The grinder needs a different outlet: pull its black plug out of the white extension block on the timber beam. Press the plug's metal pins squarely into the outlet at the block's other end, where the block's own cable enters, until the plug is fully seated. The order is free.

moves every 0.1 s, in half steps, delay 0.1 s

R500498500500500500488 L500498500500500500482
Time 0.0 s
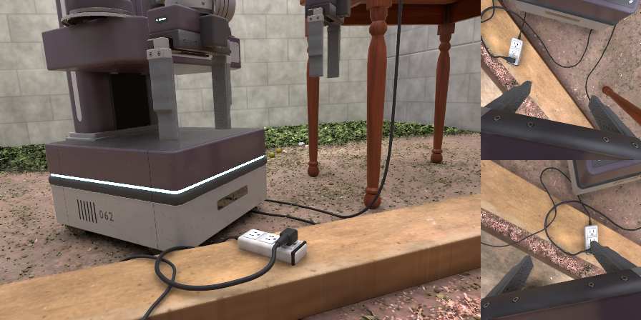C511 R488517365500600500551500586110e472389383 L547497424500600500551500586110e517388462

R506502502500496500500 L496504499500506497500
R517506507500488500476 L490512494500514494471
R528510511500482500500 L484520488499522492500
R533514514500476500488 L478526486499528492482
R538516515500472500500 L475530483499534489500
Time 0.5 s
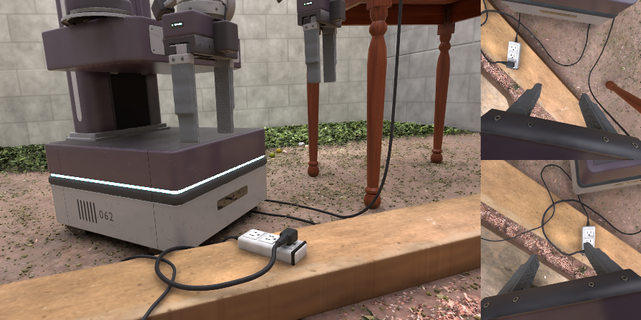C511 R493519367500600500540500592074e476392384 L544502421505600500563497578055e515389459

R538516515499472499488 L473532482498536490482
R536516513499472499500 L473532482497534492500
R535518515501470499488 L475532480497534492481
R533518514501472499500 L475532480495534490500
R532518512499472499488 L475534480494536492482
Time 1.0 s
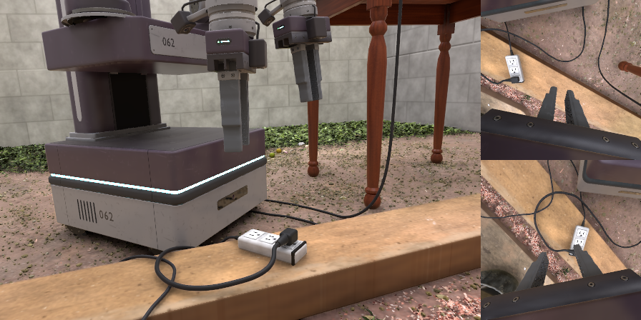C511 R502524370500600500517500599050e482396385 L538510416513599496582492556018e511392455

R529518512499472499500 L473534479494536495500
R528518511500472500500 L473536479493534496500
R526518510501472499500 L475536477491534498500
R525520508501472499500 L473538479490534499500
R525520508500472500500 L472538478487534499500
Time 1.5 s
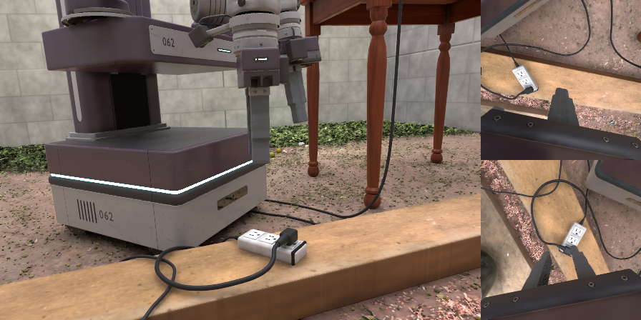C511 R510530373500600500488500599038e489403387 L530521410513598484597491524000e509398448

R522520509499472499500 L470538476486534501500
R519520509499472499500 L472540478486534501500
R520520507500472500500 L472542478486532504500
R517520507500472500500 L472544478483532507500
R516520506501472499500 L470544476481530510500
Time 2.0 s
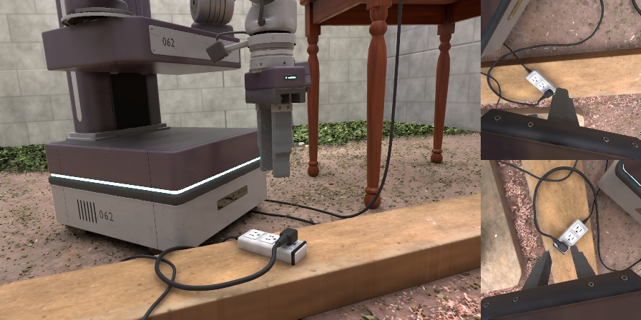C511 R515536375499600500463500593038e494409388 L523532403504595469600494495000e512407443

R514522505501472499500 L473542476478528510500
R512522505500472500500 L476542476477526511500
R510522504499472499500 L476540476475524513500
R510522504499472499500 L477540477474522512500
R507522504500472500500 L482538478471522512500
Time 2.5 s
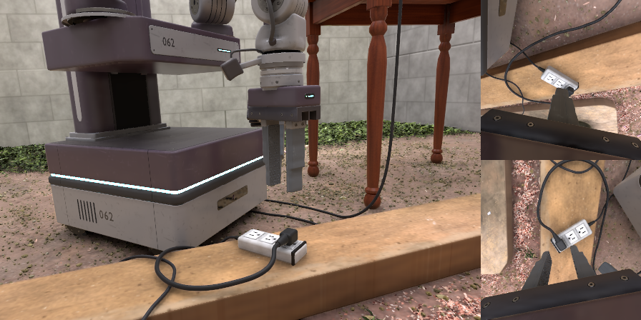C511 R518541376500600500442500581038e497414388 L516543398487587453596501474000e519419441

R506522502500472500500 L483536480471520512500
R504522504499472499500 L485534481471516512500
R504522501499474499500 L489530482472514510500
R501518501500480500500 L492522488476512509500
R500512500500484500500 L495516490482508505500
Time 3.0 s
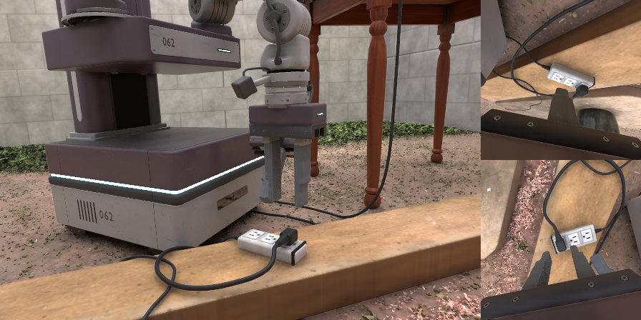C511 R520548377500600500423500564038e499420388 L512552392469571436591501458000e527439442

R500506500 L498508496489504504500
hold
hold
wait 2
R500498500500498500500
R500496500 L500498500
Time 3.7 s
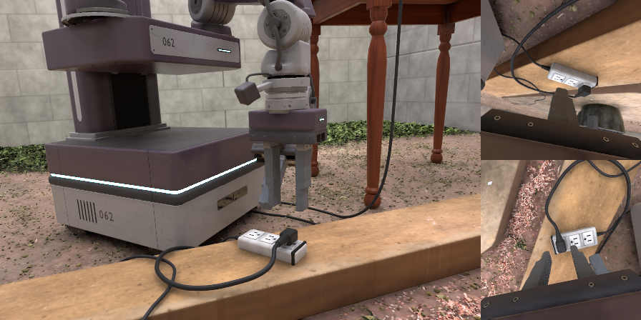C511 R520549377500600500420500560038e500422388 L511554392466566433589501455000e529446444

hold
hold
R499500501
R499510501 L500502497
R499522501 L497508495
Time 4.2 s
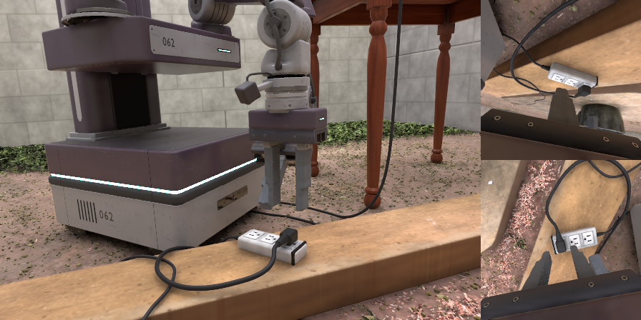C511 R520549377500600500420500559038e500421388 L511554392466566433589500455000e529446444

R500534500 L497514492499500499500
R500542500 L495516490
R499546501 L494518489
R499544501 L494518489
R500532500 L497514492
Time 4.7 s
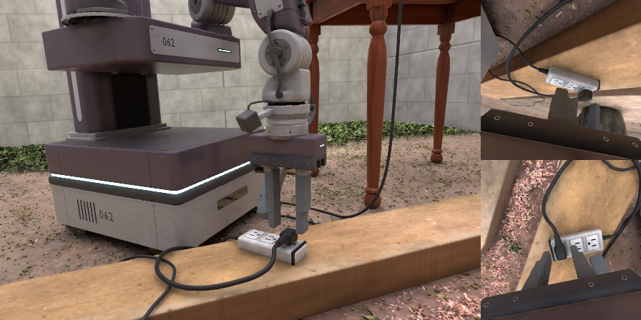C511 R520561377499600500420499559038e501433387 L510559389466566433589500455000e527451443

R500520500 L500506494
R500510500 L499502499
hold
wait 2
R500498500500502500462
hold
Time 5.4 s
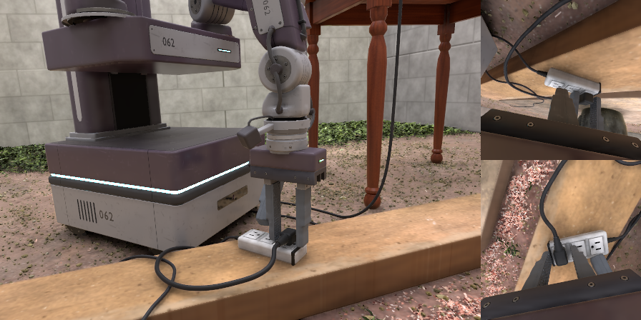C511 R520564377500600500420500560038e502436387 L510560388466566432589500455000e526453443

hold
hold
hold
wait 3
L497506476
L496512456
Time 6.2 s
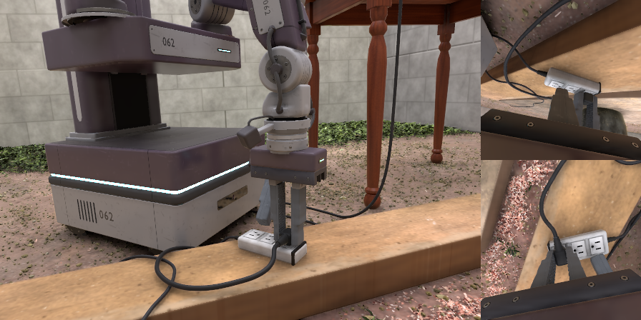C511 R520564377500600500420500560021e502436387 L510560387466566432589500455000e526454443

L497516468
L499518492
L503518503
R500496500 L502524510
R500494500 L499528510
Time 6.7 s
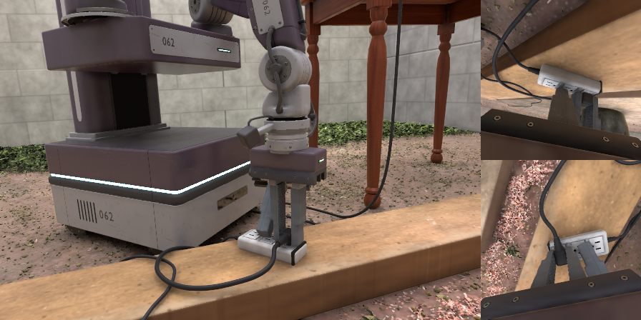C511 R520564377500600500420500560021e502436387 L510563381466564431589499455000e524458443

R500490500 L498532511
R500486500 L497534513
R500482500 L495536514
R500482500
R500488500
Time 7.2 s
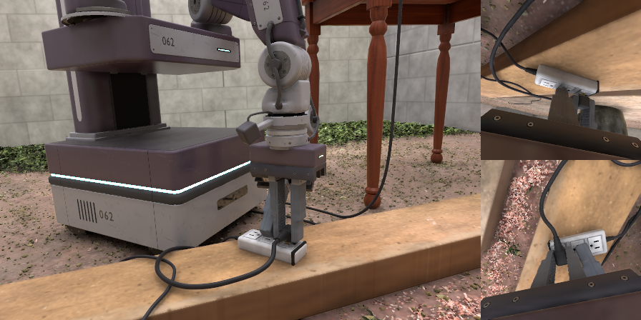C511 R520562377500600500420500560021e501434387 L511563381466562430589498455000e525459444

R499486501
R500484500 L492534512
R501484499 L489526509
R500488500 L489514506
R500492500 L490502502
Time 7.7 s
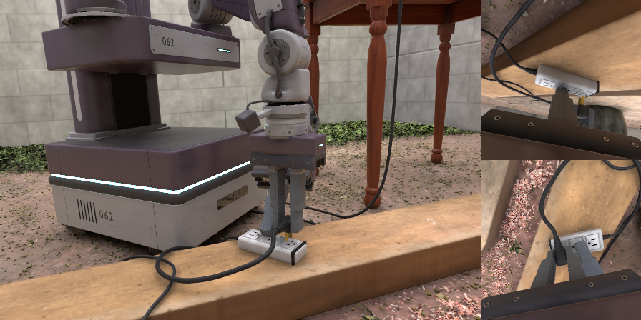C511 R520558377500600500420500560021e501430387 L510563382466563430589499455000e524458443

R500494500 L491494498
L494492498
hold
hold
hold
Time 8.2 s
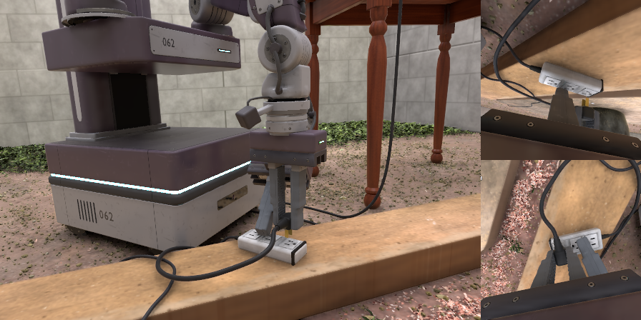C511 R520557377500600500420500560021e501429387 L509562381466565432589500455000e523456442

L508490515
R499500501 L517484532
R489498509 L524478545
R477498517 L526476555500500500540
R466498523 L529474561
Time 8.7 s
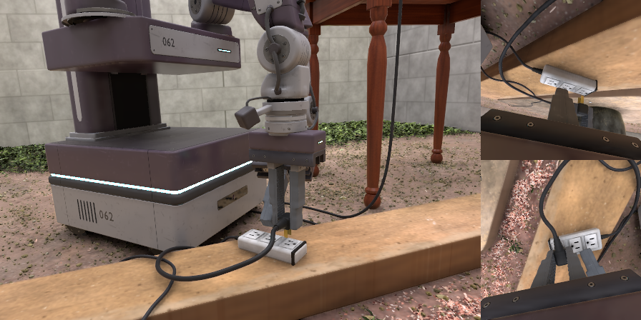C511 R519557378500600500420500560021e501429387 L512559387467566432590500455000e528452444

R459500531 L529476558500502500500
R457502534 L521480545
R457502534 L513486530
R466502526 L507492514
R478504515
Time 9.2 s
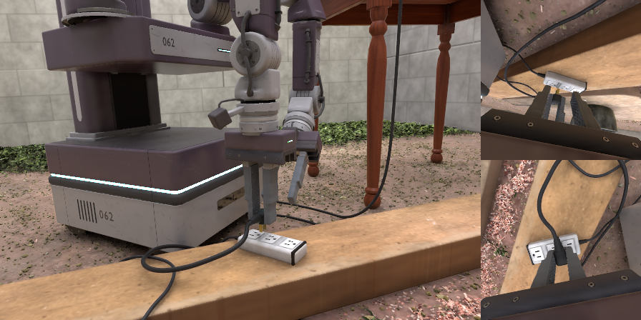C511 R508558386500600500420500560021e502426389 L519553401466566432589500455040e537445451

R488502508 L499500501
hold
hold
hold
R500504500
R501508499
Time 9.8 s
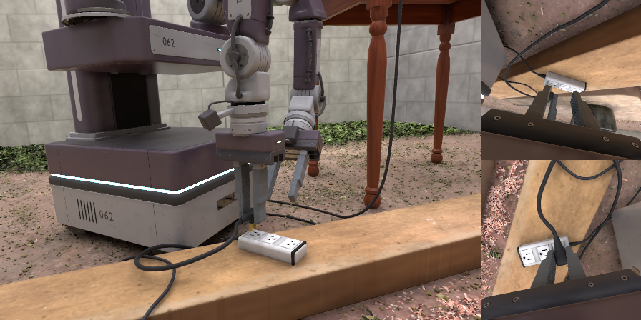C511 R505558388500600500420500560021e502427390 L519553401466566433589500455040e537445451

R500512500
R500514500
R500514500
R500514500
R500514500
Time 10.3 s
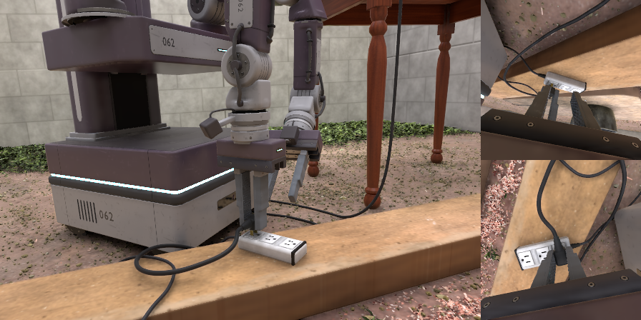C511 R506562388500600500420500560021e502431389 L519553401466566433589500455040e537445451

R500512500
R500508500
R500510500
R500514500
R499516501
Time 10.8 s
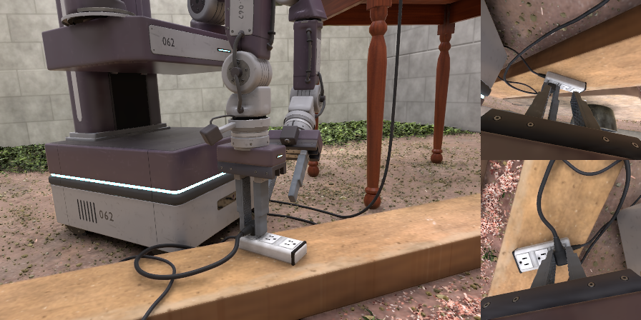C511 R506564387500600500420500560021e502433389 L519553401466566433589500455040e537445451

R500516500
hold
hold
R499508501
R499502501
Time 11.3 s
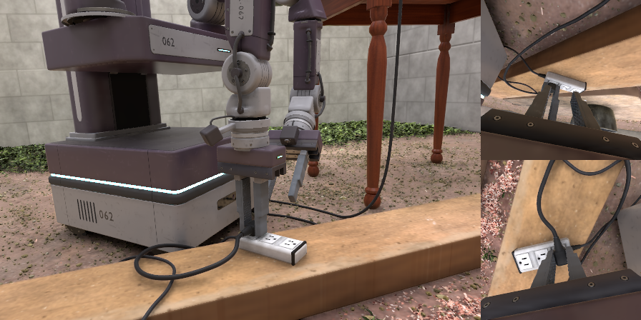C511 R506564387500600500420500560021e502433389 L519553401466566432589500455040e537446451

R499498501
R500494500
R500494500 L500498500
hold
hold
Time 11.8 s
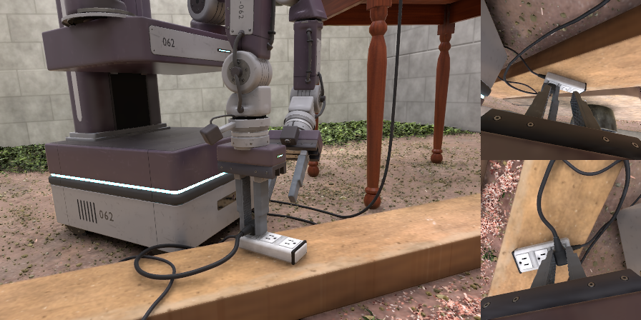C511 R506564388500600500420500560021e502432389 L519553401466566433589500455040e537445451

R500500500
R500502500499500499517
hold
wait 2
R500496500
R500482500
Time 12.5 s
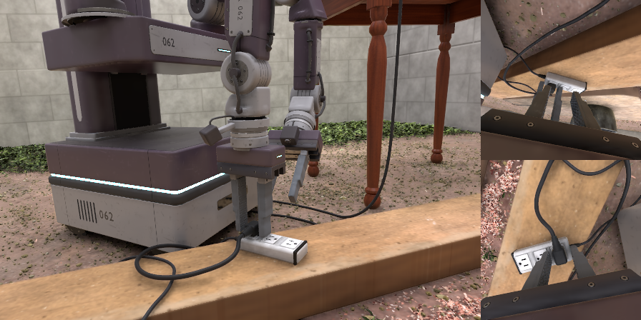C511 R506564388500600500420500560038e503432389 L519553401466566433589500455040e537445451

R500462500
R499444501
R500432500
R500426500
R499428501
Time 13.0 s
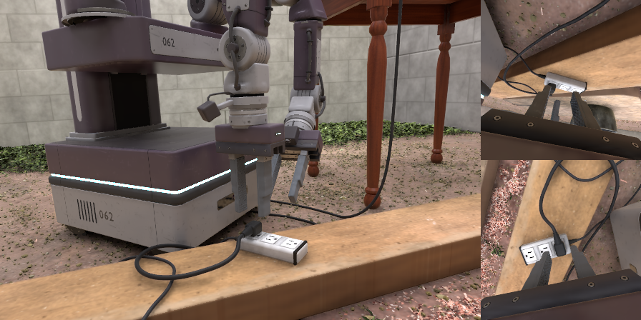C511 R506551387500600499420501560038e500418391 L519553401466566433589500455040e537445451

R499444501
R500462500
R500480500
hold
hold
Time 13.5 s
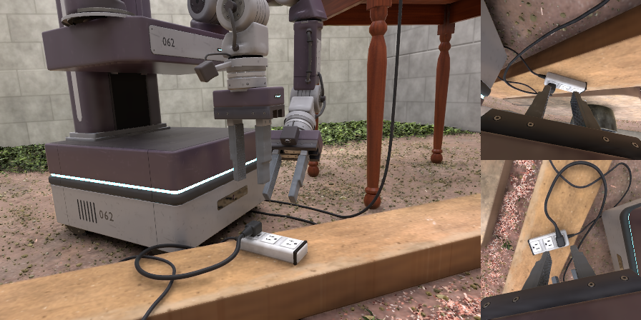C511 R506540388501600500420501560038e497409392 L519553401466566433589500455040e537445451

hold
R500500500500500500500
hold
hold
R499498501
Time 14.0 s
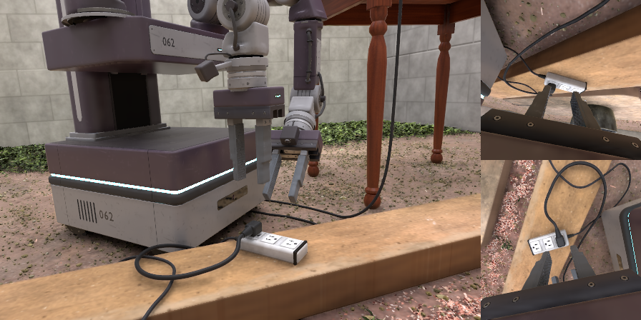C511 R506541388500600500420500560038e497409392 L519553401466566433589500455040e537445451

hold
hold
hold
hold
hold
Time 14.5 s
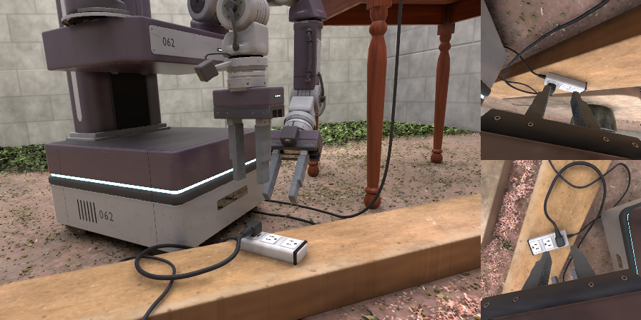C511 R506540388500600500420500560038e497409392 L519553401466566433589500455040e537445451

done
